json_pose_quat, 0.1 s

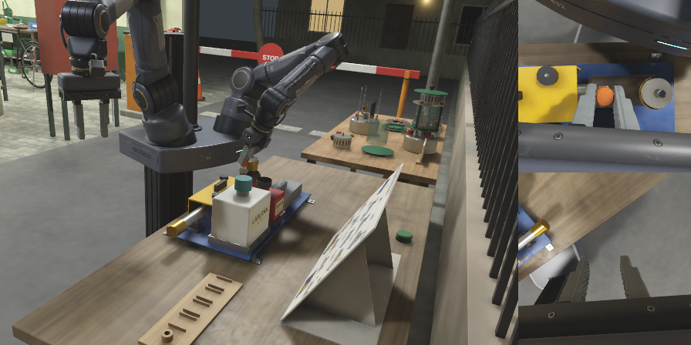R 351 -538 337, 0 0 -100, -17 -99 0, 36. L 258 4 148, -40 -11 -91, -24 97 -1, 20. Base. Camera 1195 -920 592, -64 68 -35, 71 70 7
{"right": {"position": [0.351, -0.538, 0.337], "rotation": [0.001, 0.996, -0.086, -0.002], "gripper": 0.036}, "left": {"position": [0.258, 0.004, 0.148], "rotation": [0.212, 0.116, -0.970, 0.029], "gripper": 0.020}, "base": [0.000, 0.000, 0.000]}

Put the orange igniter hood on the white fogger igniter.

{"right": {"position": [0.351, -0.539, 0.337]}, "left": {"position": [0.259, 0.004, 0.141], "rotation": [0.207, 0.117, -0.971, 0.028], "gripper": 0.011}}
